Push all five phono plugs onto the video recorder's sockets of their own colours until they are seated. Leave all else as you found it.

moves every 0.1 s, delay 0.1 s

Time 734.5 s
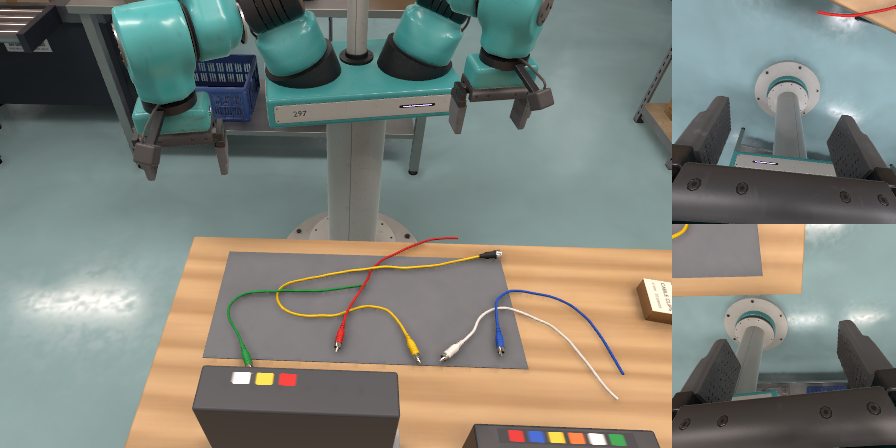C545 R448614391500600501401500487094 L564611417499600499401499487094

hold
L500501494
L500502485499501500500
L499505471496502500500
L498510457493503499500
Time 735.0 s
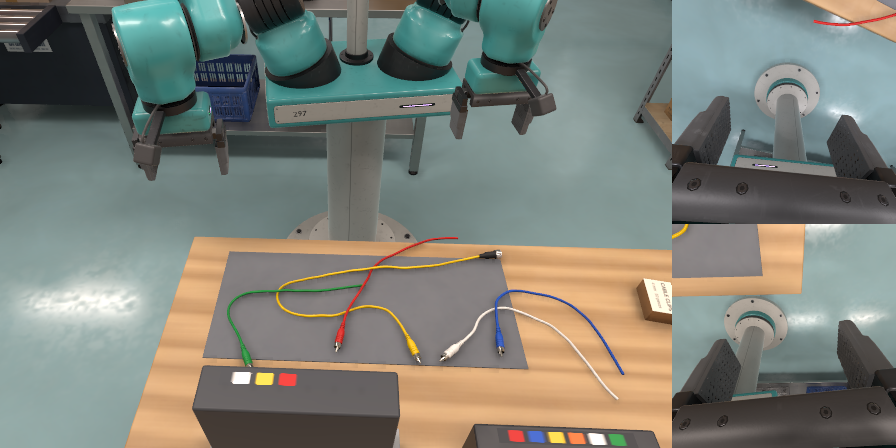C545 R448614392500600501401500487094 L564612410499600497401499489094

L498514447490504499500
L498517442485506499500
L498519442482507499500
L497521442482508500500
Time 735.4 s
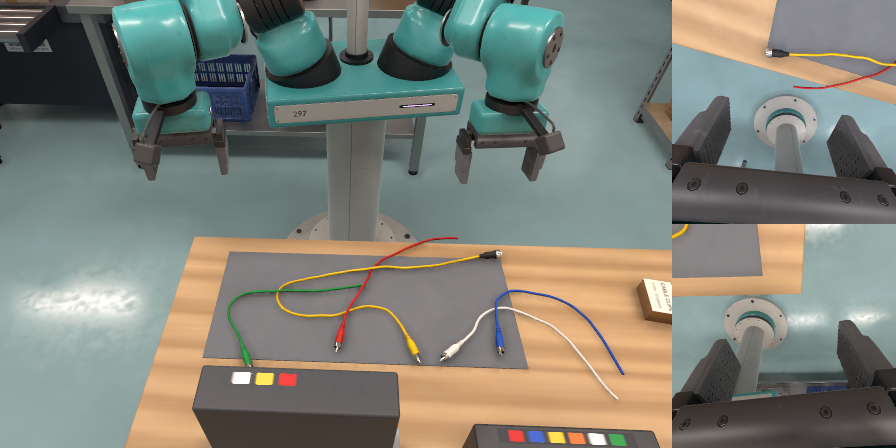C545 R448614391500600501401500487094 L563619386501597477400500497094

L497522443484507501500
L497522447487505501500
L498518457491504500500
L499513470495502500500
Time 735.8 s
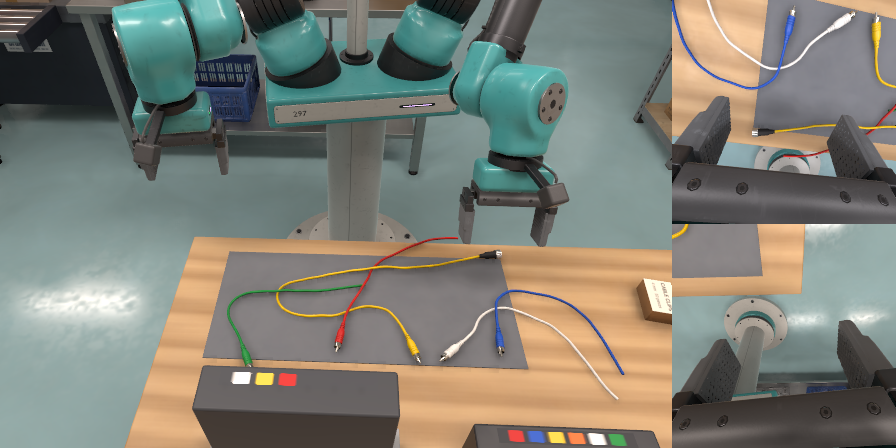C545 R448614391500600501401500487094 L562629362498591459400500506094

L499507483
L499502493
hold
hold
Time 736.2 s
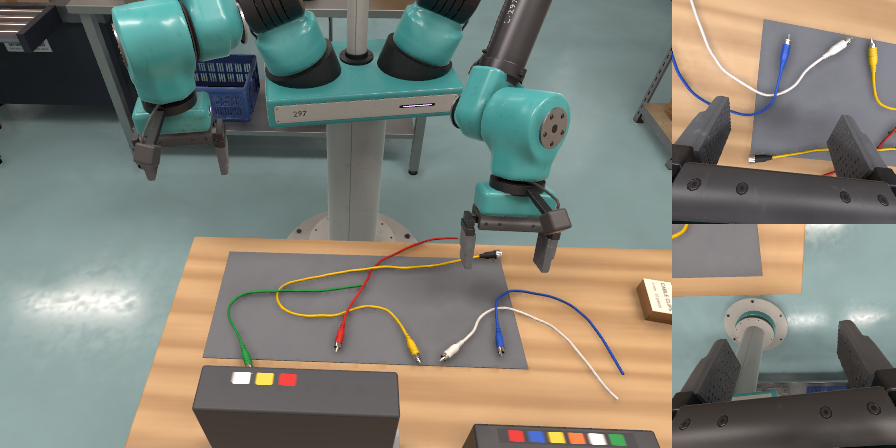C545 R448614391500600501401500487094 L562630359498591458400500506094

L500501498499501500460
L500505489498501500460
L500509480496501501460
L500512476493502501460
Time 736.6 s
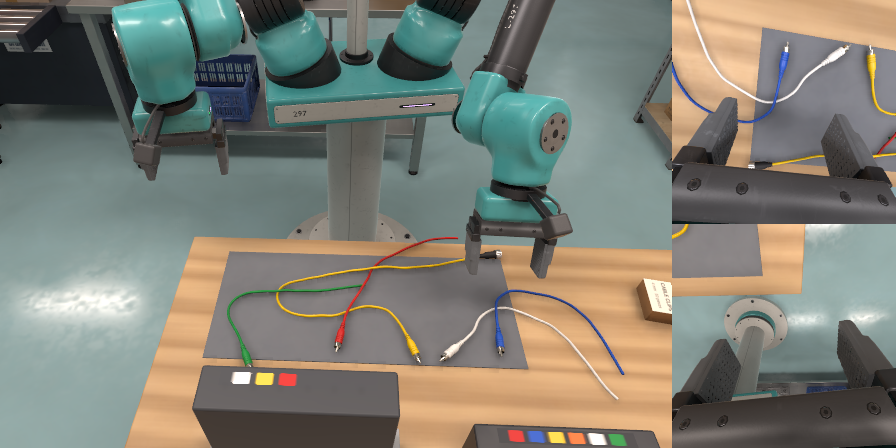C545 R448614391500600501401500487094 L562632355497590456400500507073

L500514476492503501465
L499517477491504501500
L499517479492503501500
L499520483495502501500
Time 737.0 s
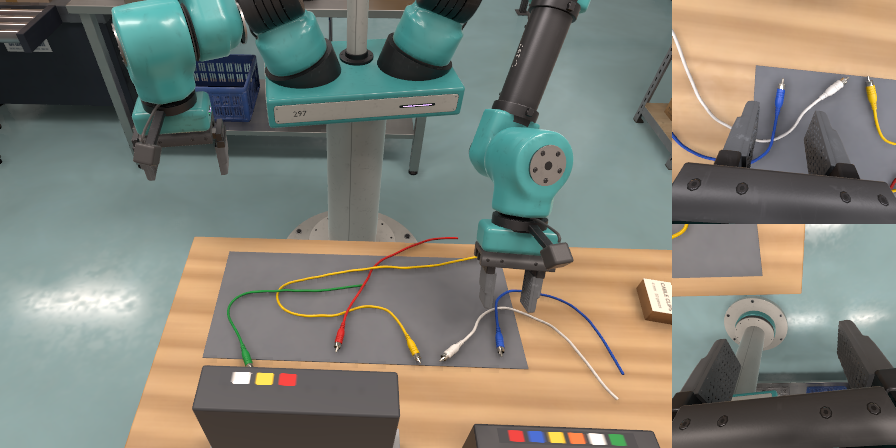C545 R448614391500600501401500487094 L562639345494584445401500511038

L499519487497501501500
L501512493
hold
hold
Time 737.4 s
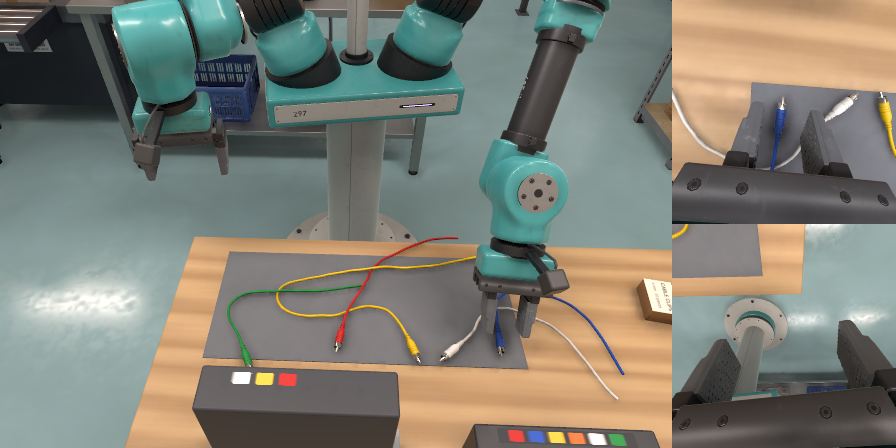C545 R448614391500600501401500487094 L562644341493582443401500512038

hold
L500505500
L500510500500500500486
L500512500
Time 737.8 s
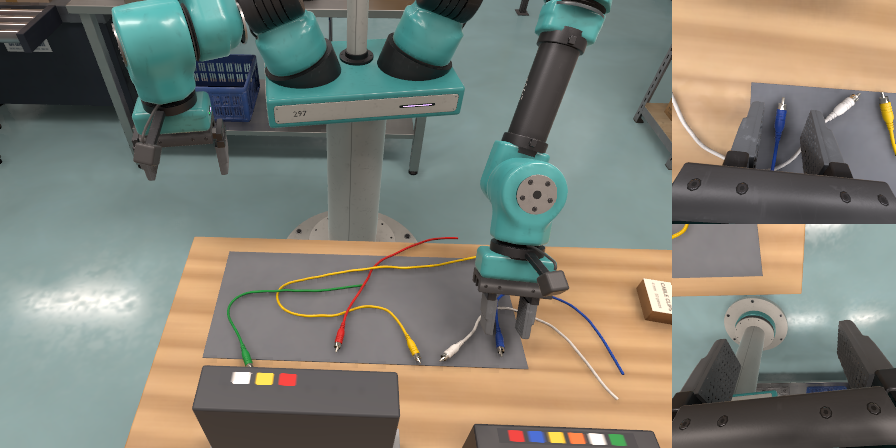C545 R448614391500600501401500487094 L562646341493582443401500512032

L500511500500499500488
L500509500
L500506500
hold
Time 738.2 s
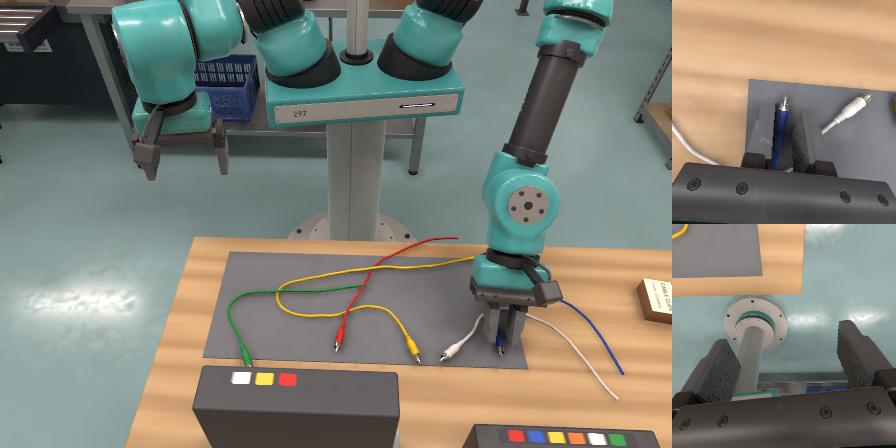C545 R448614391500600501401500487094 L562650341494582443401500511020

hold
hold
L500500500500501500480
hold
L500500499500500500500
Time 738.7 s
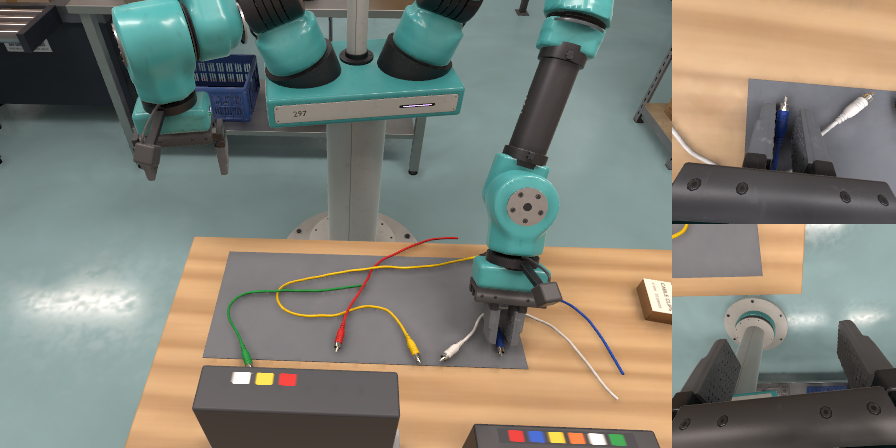C545 R448614391500600501401500487094 L562650341493582443401500512011

hold
L500500500
hold
hold
L500488499
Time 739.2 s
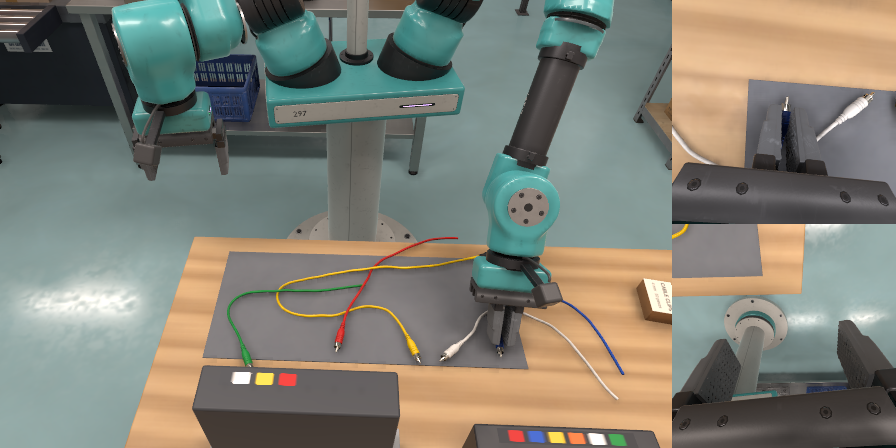C545 R448614391500600501401500487094 L562650341493582443401500512009

L500477496500499500500
L498475486500497500500
L497479476500496499500
L495482471500495499500
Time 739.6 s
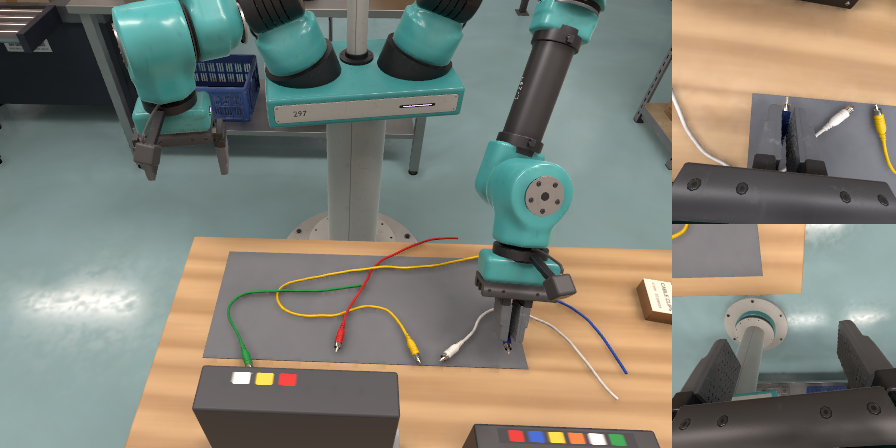C545 R448614391500600501401500487094 L561640335495582443400500509009

L495491463500495499500
L495500456500496499500
L496506463
L497507474
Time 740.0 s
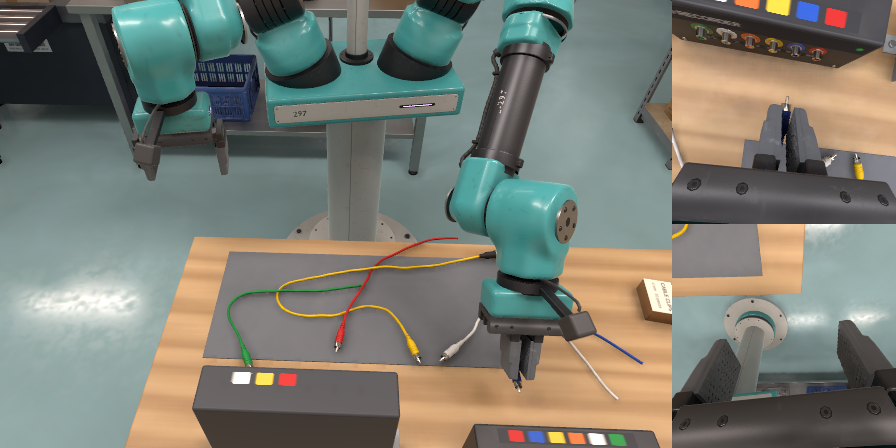C545 R448614391500600501401500487094 L559639319498582443400500504009

L499505486
L500502495
hold
hold
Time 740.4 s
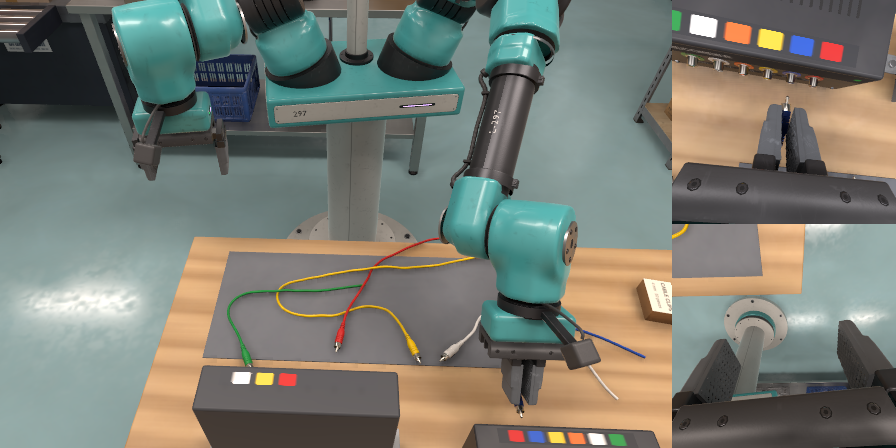C545 R448614391500600501401500487094 L559640316498582443400500503009

L500501497
L499502494499499500500
L499502493
L499501493
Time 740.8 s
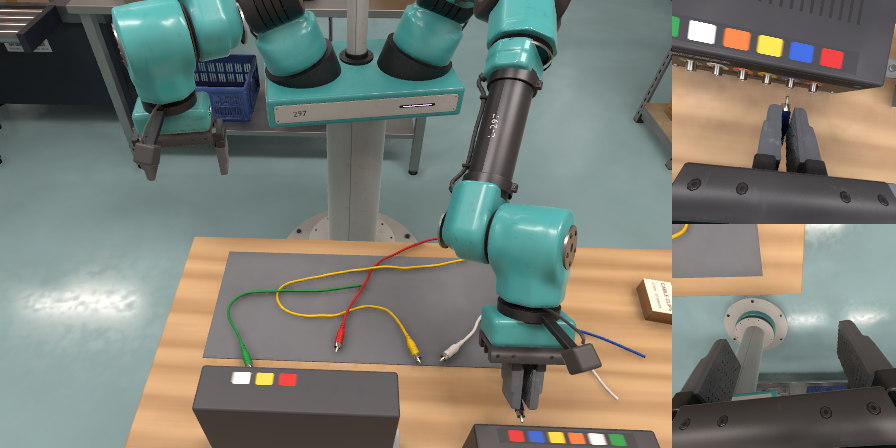C545 R448614391500600501401500487094 L559641314499582442400500503009

L500500493
L500500493
L500500493
L500499491
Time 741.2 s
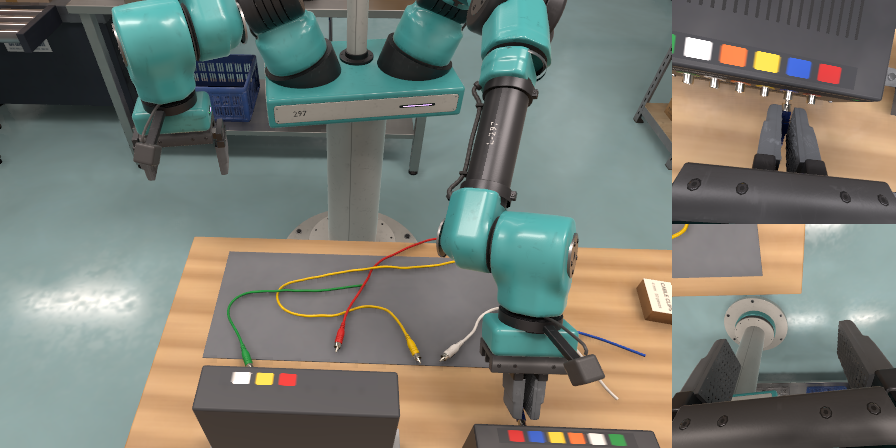C545 R448614391500600501401500487094 L559641311499582443400500503009

L500499490
L500500491
L500501491
L501501493
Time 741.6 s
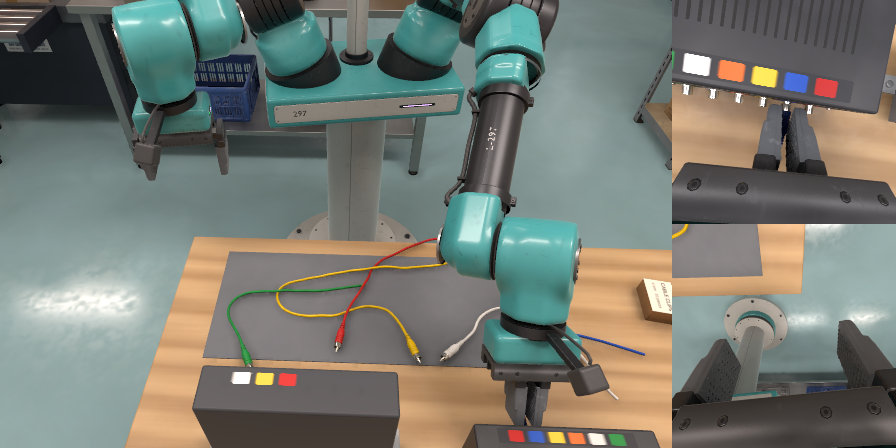C545 R448614392500600501401500487094 L559641309499583444400500503009

hold
hold
L501501497
L501501501
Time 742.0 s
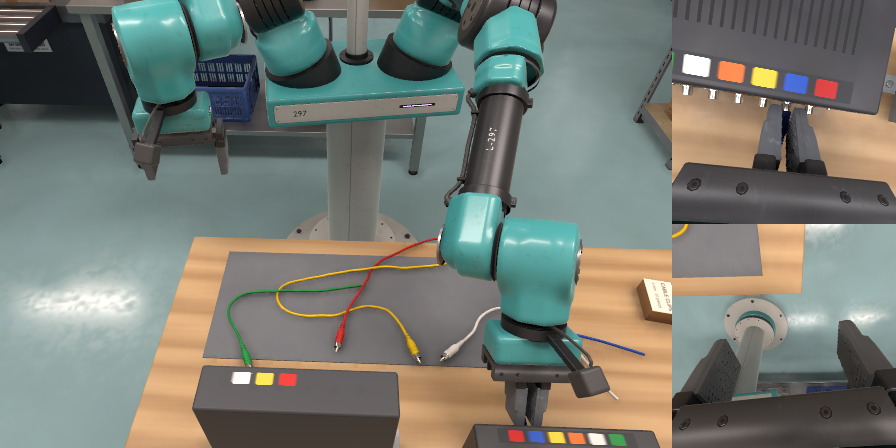C545 R448614391500600501401500487094 L559641309498582443400500503009

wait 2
L500501501
hold
R500500500 L500501501501500500510
L501501501501500500504
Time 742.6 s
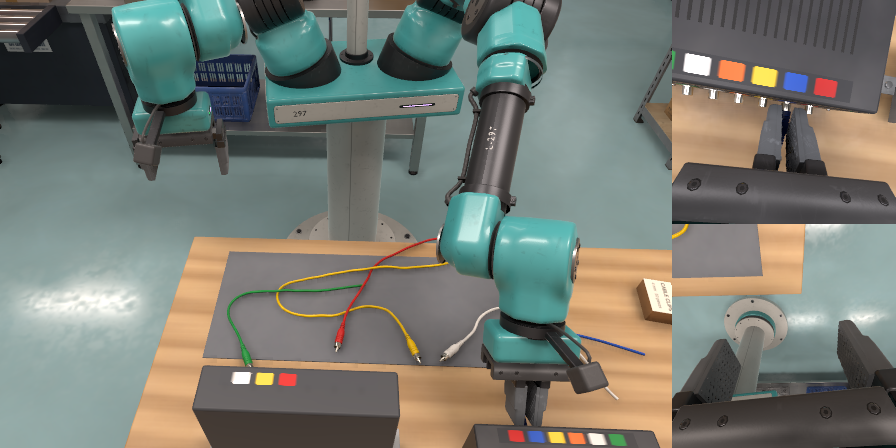C545 R448614391500600501401500487094 L559640309499581442400500503009

hold
hold
hold
hold
L500492505
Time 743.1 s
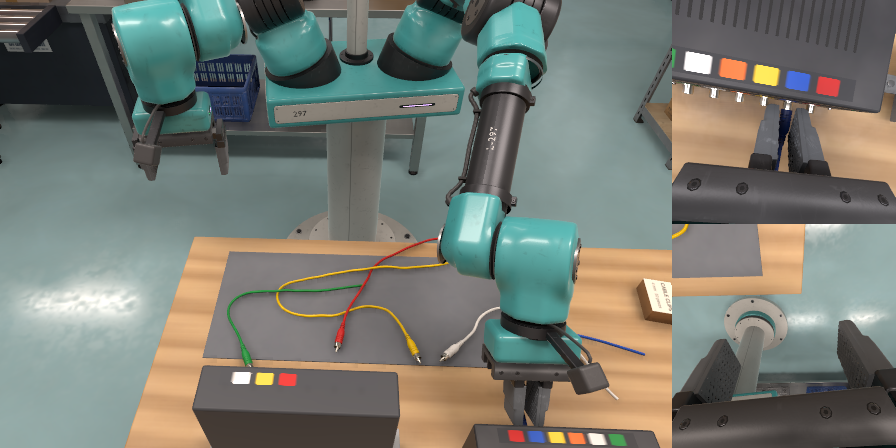C545 R448614391500600501401500487094 L559641310499582443400500503013

L499484511500503500525
L494483519500511500500
L489488525501518500500
L488493524501522500500
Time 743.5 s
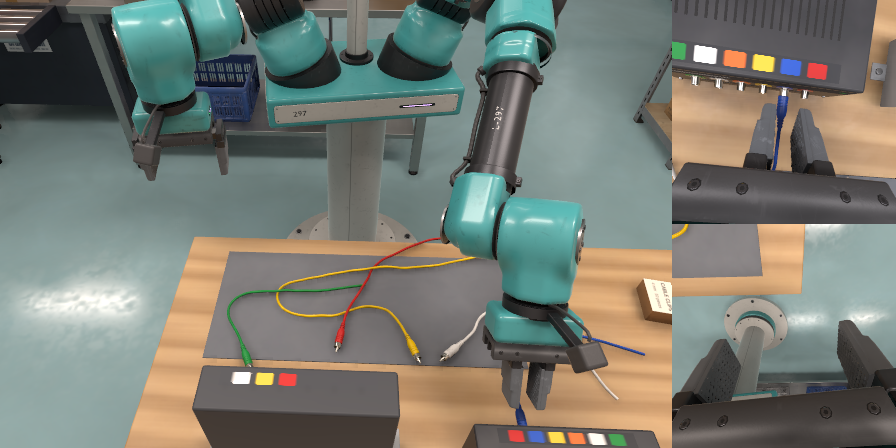C545 R448614392500600501401500487094 L557635316493582443401500514027

L488499521501524500500
L488503520501525500500
L487504519501526500500
L486507520501527500500
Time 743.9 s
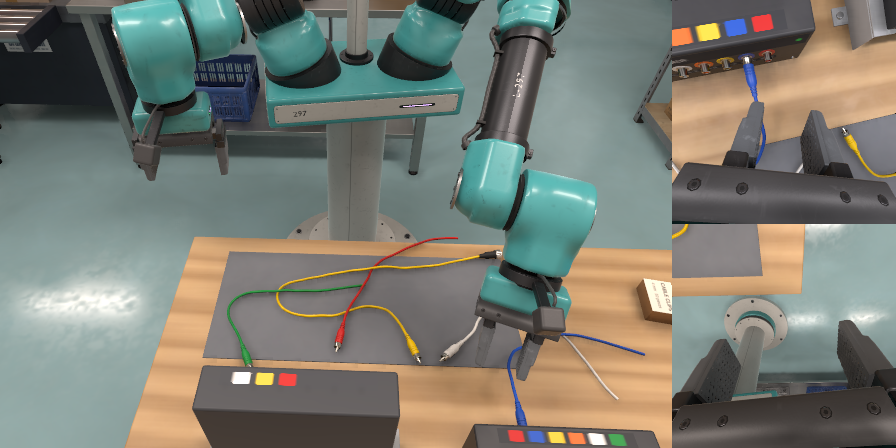C545 R448614391500600501401500487094 L552635325473582450412501548038

L483513525501527500500
L483517527501523500500
L487519520501514500500
L493518511501506501500
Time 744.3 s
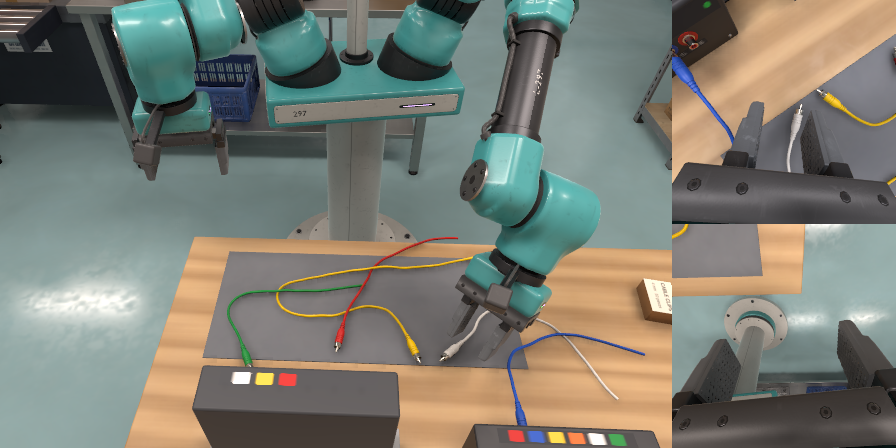C545 R448614391500600501401500487094 L545640335458583463434501575038

L497511505
hold
hold
hold
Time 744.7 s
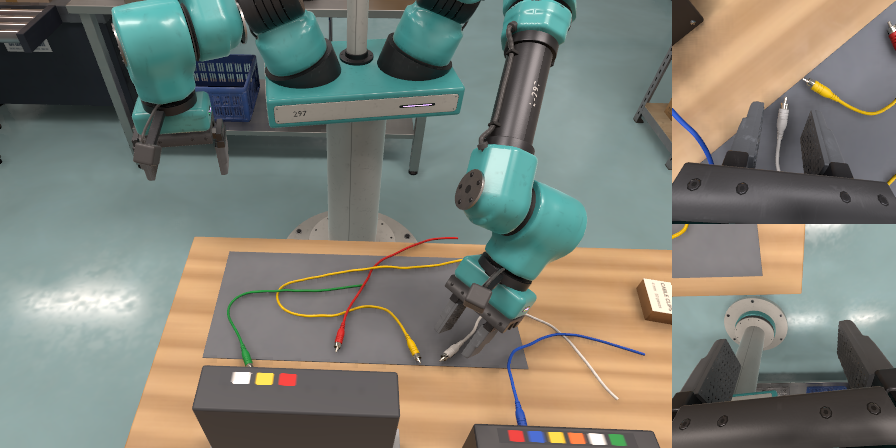C545 R448614391500600501401500487094 L544644337457583464436500577038

L500505500
L499510501500500500486
L499513501
L500511500500500500483
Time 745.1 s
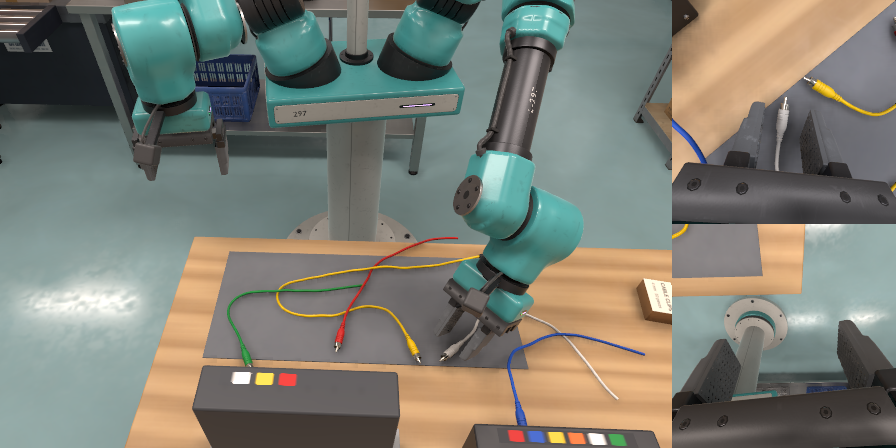C545 R448614391500600501401500487094 L543648337457583464436500577027

L500508500
L500505500
L500503500
hold
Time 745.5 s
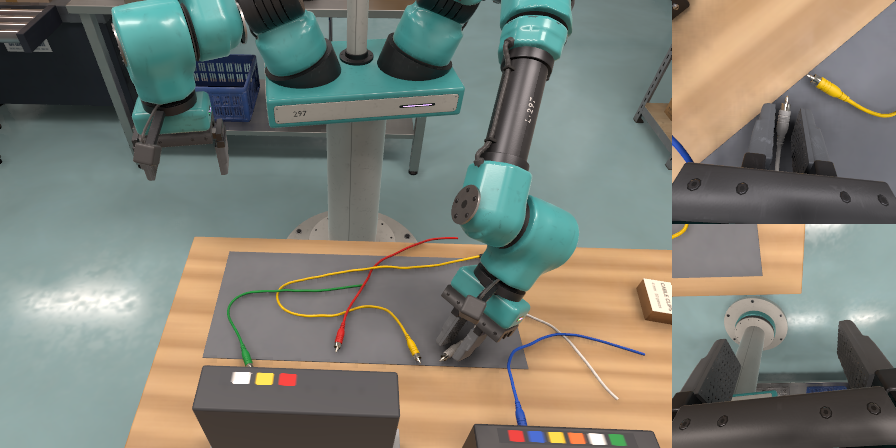C545 R448614391500600501401500487094 L544650337457583464436500577019

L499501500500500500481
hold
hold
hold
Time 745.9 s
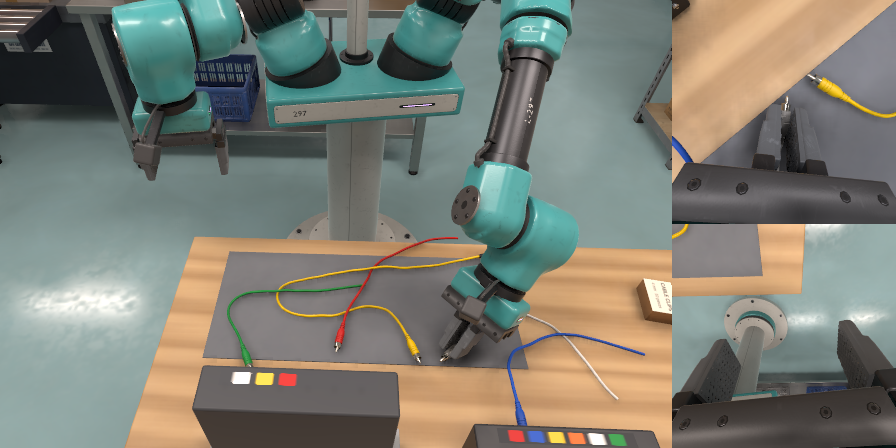C545 R448614391500600501401500487094 L543650337457583464436500577009

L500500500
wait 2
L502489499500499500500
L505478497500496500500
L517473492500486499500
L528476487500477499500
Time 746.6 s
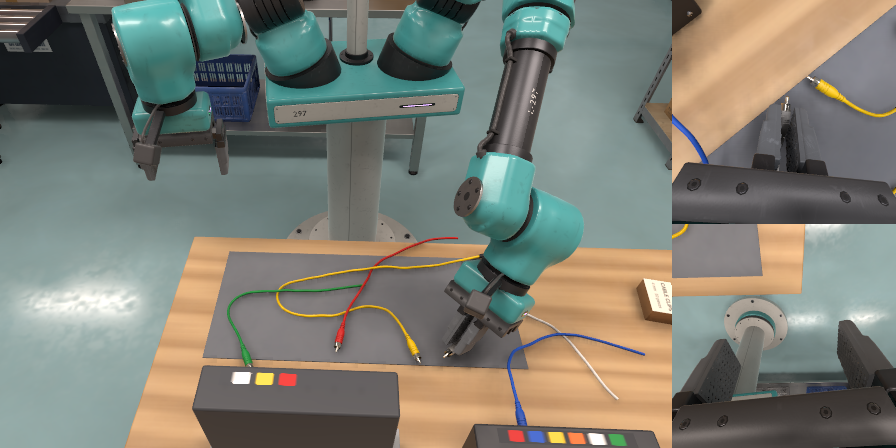C545 R448614391500600501401500487094 L545644336459583462432500573010

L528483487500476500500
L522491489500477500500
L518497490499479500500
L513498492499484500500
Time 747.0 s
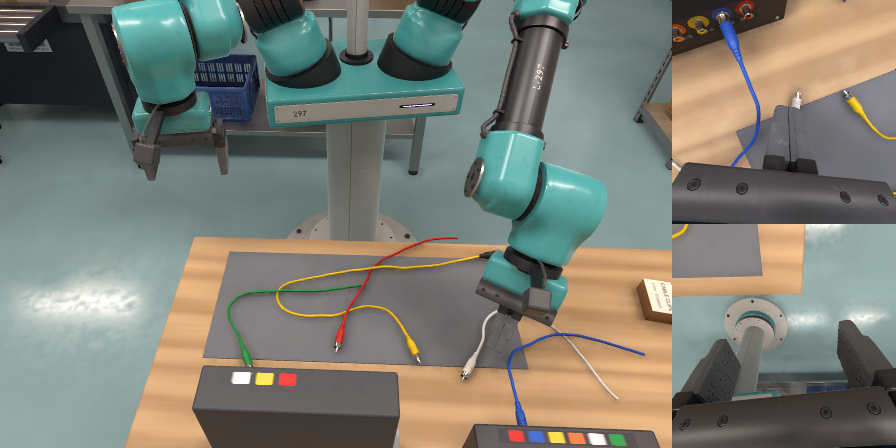C545 R448614391500600501401500487094 L557638331475583451411500545000

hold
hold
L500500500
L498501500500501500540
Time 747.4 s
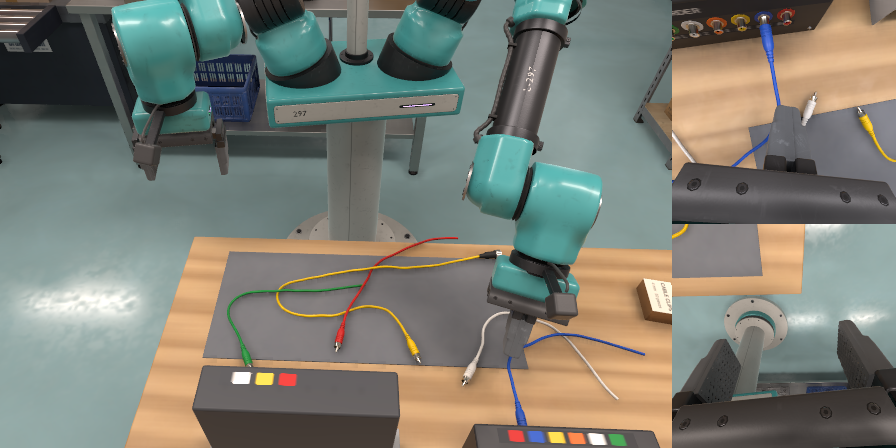C545 R448614391500600501401500487094 L559637330480583448407500536000

L492503499500503500540
L486507499500507500540
L481511499500514500535
L480513499500515500500
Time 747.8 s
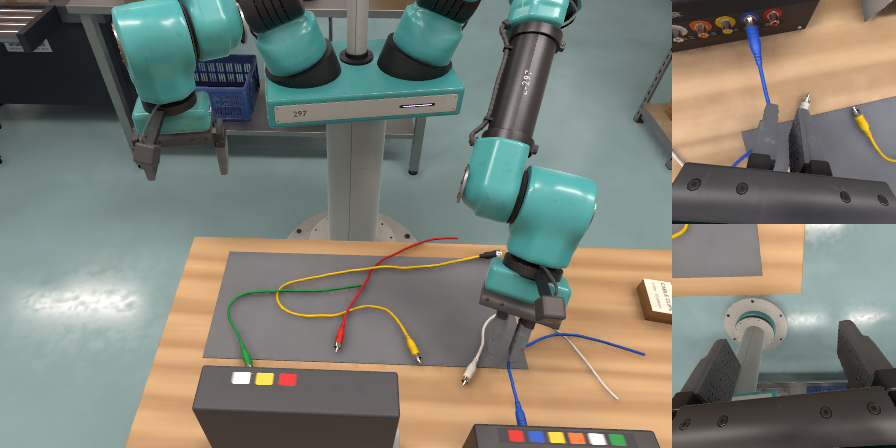C545 R448614391500600501401500487094 L555639329476583450410500543024

L483512499500510500500
L491508499500505500500
L497504500
hold
